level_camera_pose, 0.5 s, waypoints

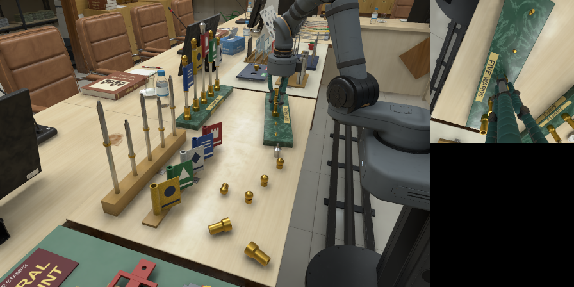R 240 476 1066, 0 100 1, -58 1 -81, 21. Base. Camera 535, 0 52 86, 100 0 0
R560619516500600501442501419021 B500500500

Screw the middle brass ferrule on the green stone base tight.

R560619516501600500440501420036
